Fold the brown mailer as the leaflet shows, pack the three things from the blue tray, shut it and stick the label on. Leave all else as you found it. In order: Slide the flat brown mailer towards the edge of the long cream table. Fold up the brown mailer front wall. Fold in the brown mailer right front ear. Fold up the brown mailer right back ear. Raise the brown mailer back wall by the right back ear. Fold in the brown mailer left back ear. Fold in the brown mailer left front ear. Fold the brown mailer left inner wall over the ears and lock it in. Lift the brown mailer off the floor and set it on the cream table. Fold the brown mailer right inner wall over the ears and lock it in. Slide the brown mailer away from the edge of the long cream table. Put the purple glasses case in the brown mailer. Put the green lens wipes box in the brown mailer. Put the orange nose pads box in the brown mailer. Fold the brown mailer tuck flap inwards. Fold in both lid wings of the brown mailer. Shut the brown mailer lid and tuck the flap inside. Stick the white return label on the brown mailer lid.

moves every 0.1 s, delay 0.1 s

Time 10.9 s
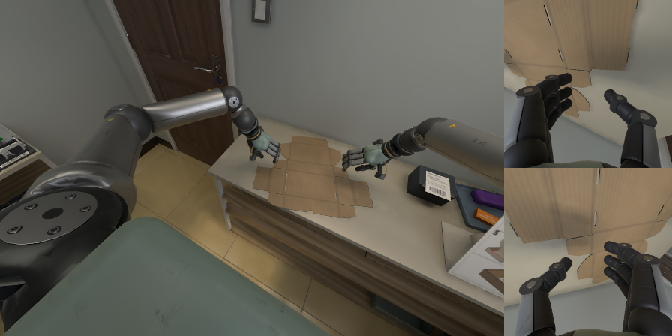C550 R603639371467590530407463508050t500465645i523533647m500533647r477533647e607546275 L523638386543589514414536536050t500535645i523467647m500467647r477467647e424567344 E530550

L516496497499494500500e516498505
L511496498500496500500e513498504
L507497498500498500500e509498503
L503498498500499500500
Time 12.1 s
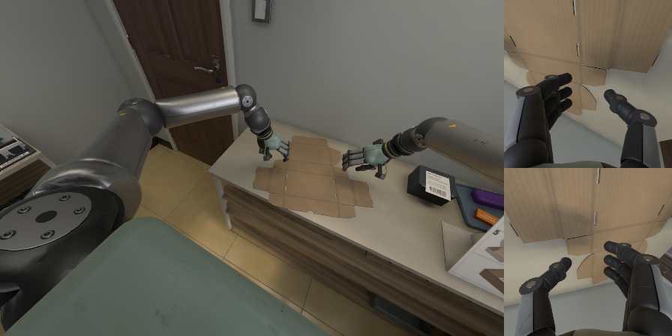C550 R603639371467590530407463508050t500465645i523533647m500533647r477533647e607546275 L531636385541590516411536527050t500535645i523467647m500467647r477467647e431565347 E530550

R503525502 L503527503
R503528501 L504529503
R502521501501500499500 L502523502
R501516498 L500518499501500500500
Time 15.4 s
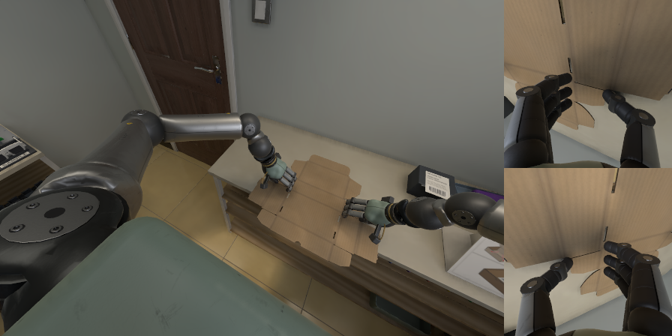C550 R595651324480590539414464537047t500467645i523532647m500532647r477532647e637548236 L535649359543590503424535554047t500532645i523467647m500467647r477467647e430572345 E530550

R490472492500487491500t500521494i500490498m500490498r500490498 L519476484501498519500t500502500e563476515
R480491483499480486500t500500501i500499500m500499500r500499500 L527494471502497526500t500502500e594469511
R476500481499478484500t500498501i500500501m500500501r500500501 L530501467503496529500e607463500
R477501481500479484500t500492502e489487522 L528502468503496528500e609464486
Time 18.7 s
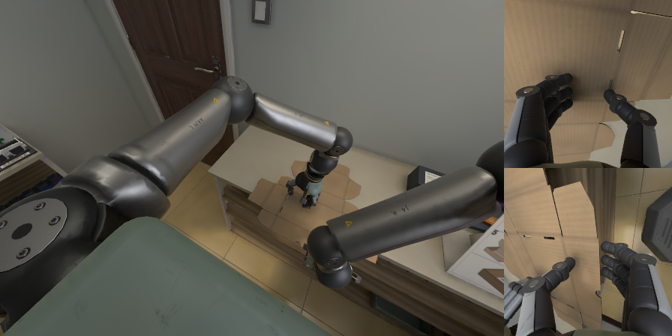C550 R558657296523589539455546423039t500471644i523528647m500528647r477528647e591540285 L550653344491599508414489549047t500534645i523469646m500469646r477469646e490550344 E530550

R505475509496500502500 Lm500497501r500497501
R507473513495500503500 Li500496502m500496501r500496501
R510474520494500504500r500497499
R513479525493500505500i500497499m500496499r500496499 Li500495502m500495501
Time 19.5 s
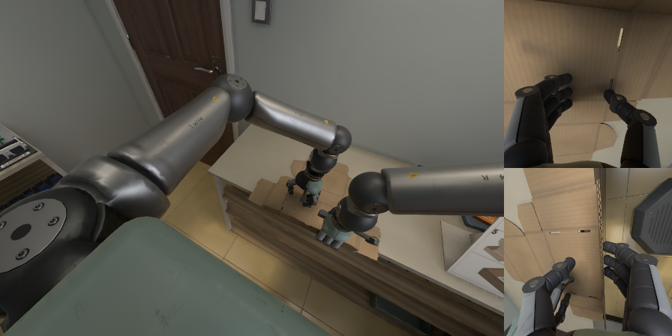C550 R566643310513597522451526417041t500471644i523529646m500530647r477531647e608526272 L550652345492599507414489550048t500534645i523468646m500468646r477468646e490549344 E530550

R513512521495500503500i500497500m500496500r500495500 Lm500494501
R509512514497500501500r500495500 Lm500494502r500496501
R505507507
R504505505 Li500495503
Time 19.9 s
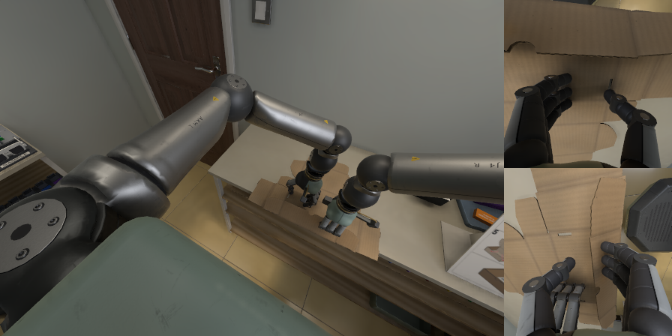C550 R571647318508599514451515414040t500471644i523528646m500529646r477529647e610529272 L550652345492599507414489550049t500534645i523467646m500468646r477467646e490549344 E530550

R503505504501501499500i500497500r500493499
Rm500495499 Lr500497501
R503505504 Li500495502r500498501
Rr500492499 Lm500494501
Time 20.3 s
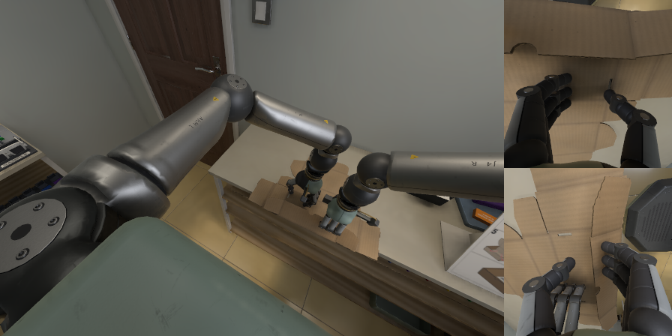C549 R571647319507599512451514414040t500471644i523528646m500529647r477530647e610530272 L550652346492599507414490549049t500534645i523468647m500467647r477466647e490549345 E530550

Rm500494499
Lr500499501
Rr500491499 Li500494502
Lr500499500
R502504502
R497496492501501499500i500497501m500493500r500490499 Lr500499500
R490489481500501500500 Li500493501
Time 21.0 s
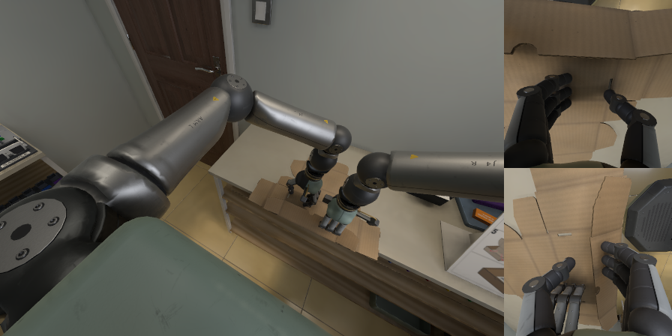C549 R571647319507599512451514414040t500471644i523528646m500529646r477529647e610530272 L550652346492599507414490549049t500534645i523468647m500467647r477466647e490549345 E530550

R484491472i500500501m500496500
R483497467i500502500m500499500r500496499
R498502468i500502499m500504500r500499499e507498493 Lr500500501
R515505469m500505500r500504500e516499484 Lr500500501
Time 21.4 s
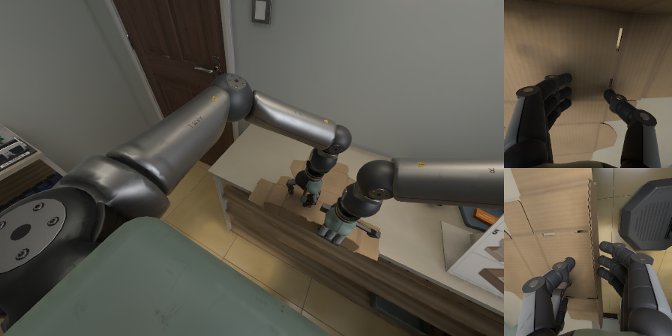C550 R565644308507599512450514414034t500471644i523526647m500523646r477521646e611527270 L550652345492599507414490550049t500534645i523468647m500467647r477466647e489549344 E530550

R528505471r500507501e528507473 Lr500501500
R535504474e535514464 Li500493501
R538503478e534515460
R535503486r500502500e529515462
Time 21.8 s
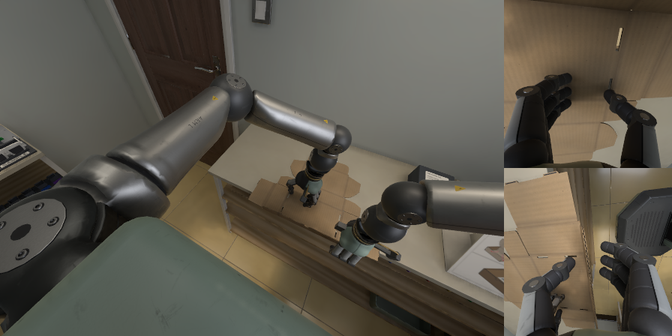C550 R576646296507599512450514415038t500471644i523528646m500527647r477526646e622529258 L550652345492599507414490550049t500534645i523468646m500467647r477466647e489549344 E530550

R526502504e515512480 Lm500494501r500501500
R517500523 Li500492502
R507499534
R500499537
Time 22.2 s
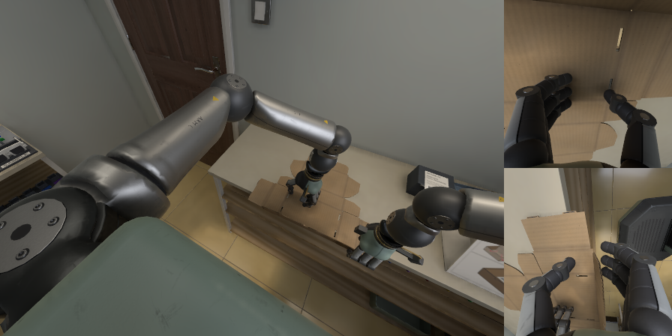C550 R587647297506599512450514414039t500471644i523528646m500528647r477528646e629534249 L549653345492599508414489550049t500534645i523468646m500467646r477467646e489549345 E530550

R492499535 Li500491502
R484499532r500498500
R477500524r500497500
R471500515r500497500
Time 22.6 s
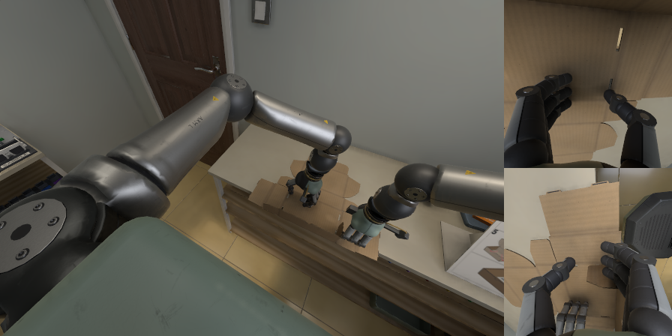C550 R585647312507599512450513414039t500471644i523528646m500528647r477530647e623535259 L549652345492599507414489550049t500534645i523468646m500467646r477466646e489549344 E530550

R472500501 Li500490502r500501501
R479497492
R496488494e498489499 Li500490502r500502501
R514476501e505481489 Lm500494501
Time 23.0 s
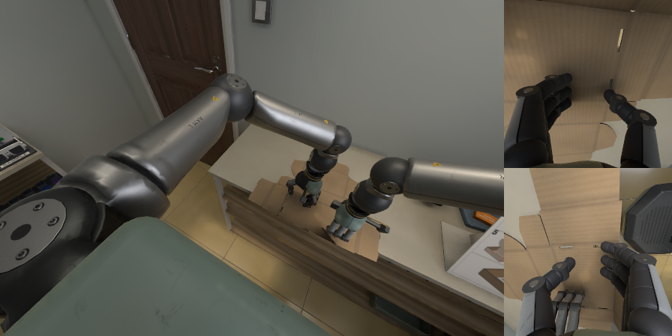C550 R575646313507599512450514414039t500471644i523528646m500528647r477526647e618536265 L550652345492599507414490550049t500534645i523468646m500467646r477466647e489549344 E530550

R517463503r500501500 Li500489502
R511459501
R505472500r500501500 Lr500502500
Rr500501500
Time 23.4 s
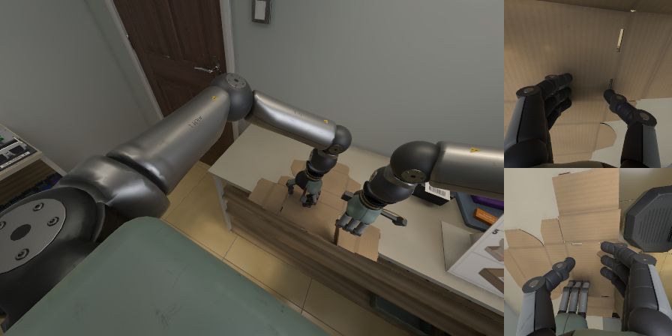C550 R580632314507599512450514415039t500471644i523528646m500528647r477527647e620526259 L549652345492599508414489550050t500534645i523468646m500467647r477466647e489549344 E530550

R500500500
R500500501 Li500488502
R500500500500501500500 L498507498r500502500
R504498500499508505500 L498494496e506490498
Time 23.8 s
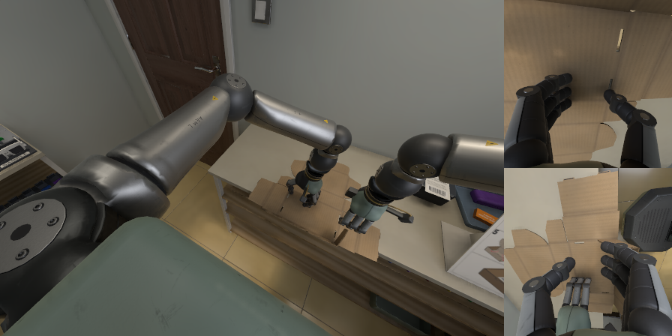C550 R580630314507599512450514415039t500471644i523528646m500528647r477528647e621525259 L550652345492599507414490550050t500534645i523468646m500467646r477467647e489549344 E530550

R508497501497517512500 L499478493e508473495
R512495500496523516500 L500476481502500501500i500498500m500501500r500501500e508468494
R512495498496524517500 L499486467i500507498m500504499r500499500e507482495
R511496499496524517500 L497495473i500509498m500505499
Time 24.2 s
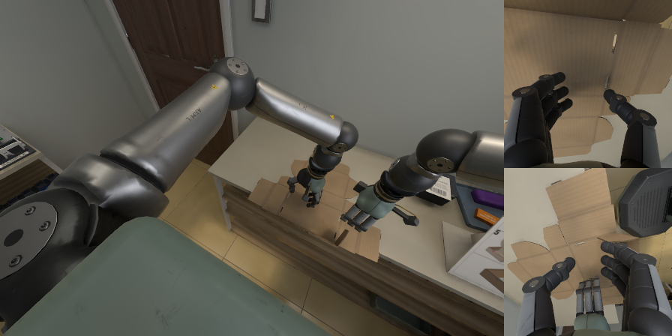C550 R583629314495600508431502427039t500471644i523528646m500528647r477528647e625527252 L549646341491599508414488550054t500534645i523458648m500462647r477468647e490540342 E530550

R511499502496523516500 L498499490
R512501504496524516500
R513503505496524516500
R513506506496524516500 Li500501500
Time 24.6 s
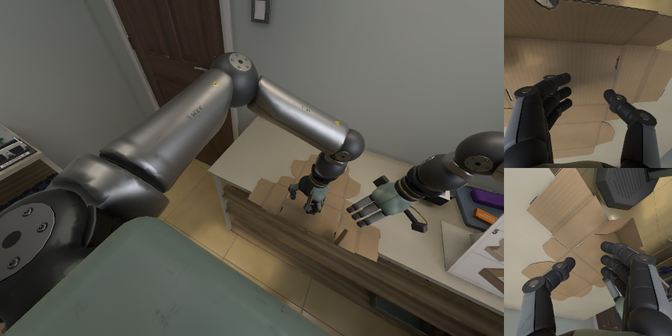C550 R588628315473596508412479457039t500471644i523528646m500528647r477528647e632535243 L548645334491599509414488550050t500534645i523466646m500467646r477467647e492539342 E530550

R514509507496523517500
R515512509496523517500
R515514511496524516500e505521491
R515516512496524516500
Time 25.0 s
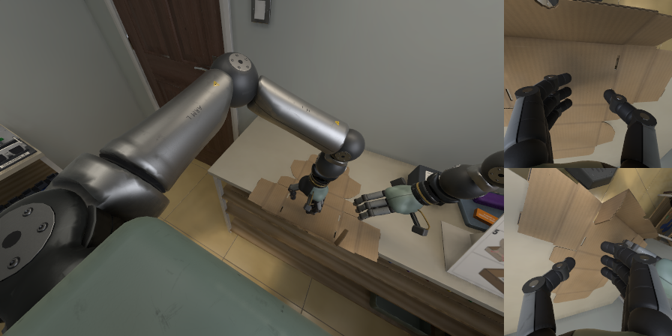C550 R594632319453587515412454491039t500471644i523528646m500528647r477528647e636544236 L548645334491599509414488550050t500534645i523467646m500467646r477467647e491539342 E530550

R515517512497524516500
R516518512496524516500
R516517512496523516500
R510512508498516511500
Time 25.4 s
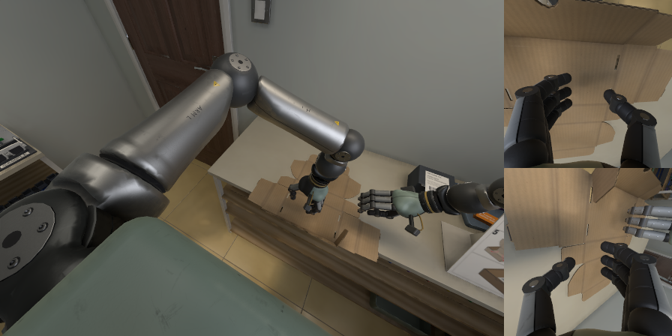C550 R600640325442576529428435525039t500471644i523528646m500528647r477528647e638555232 L548645334491599509414488550050t500534645i523467646m500467646r477467647e491539342 E530550

R503505503
hold
hold
hold
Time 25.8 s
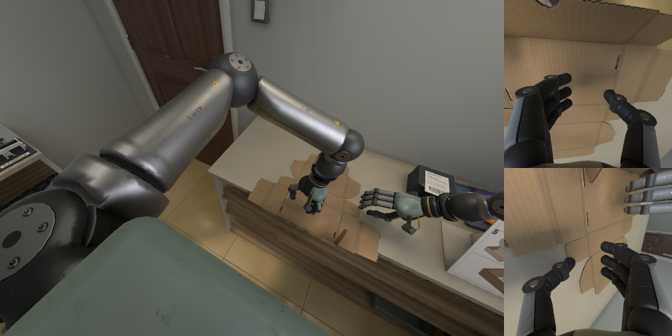C550 R603643327439571536439429536039t500471644i523528646m500528647r477528647e637560230 L548645334491599509414488550050t500534645i523467646m500467646r477467647e491539342 E530550

hold
hold
hold
hold
R498509502500499500500 L499506500500499500500
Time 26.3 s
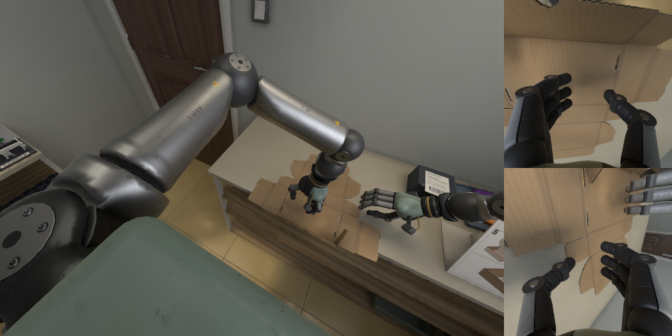C550 R603643327439571536439429535039t500471644i523528646m500528647r477528647e637560230 L548645334491599509414488550050t500534645i523467646m500467646r477467647e491539342 E530550

R499519504500498500500 L499512500
R499522503 L499515500500499500500
R499516501 L498514500
R498508499 L498513499500499500500
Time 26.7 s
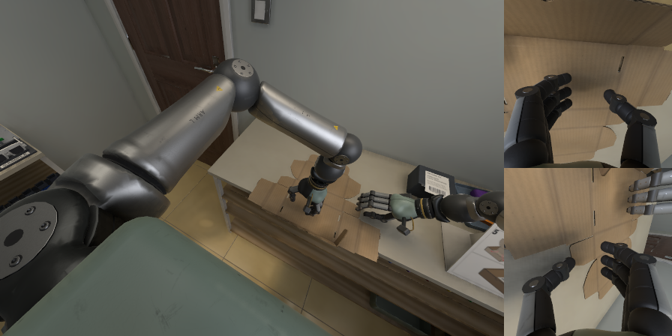C550 R603649328438571534438429534039t500471644i523528646m500528647r477528647e636563234 L548650334490599508414488549050t500534645i523467646m500467646r477467647e492542342 E530550

L498513498
Rt500496501 L498509499
Rt500495502 Lm500498501
Li500497502r500496501
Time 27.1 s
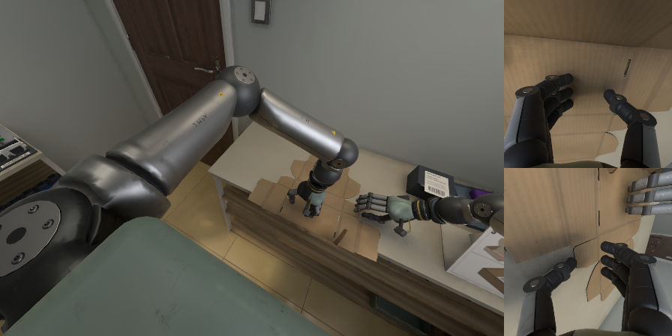C550 R603651329438571535438429534036t500474644i523528646m500528647r477528647e636564235 L549653335491599508413489548047t500534645i523469645m500469645r477470646e493545343 E530550

Rt500494502 Li500496502m500497502
Rt500493502 Lm500496502r500495501
R496499501 Li500495502
R493497503t500492502 L497508500m500495502r500494501
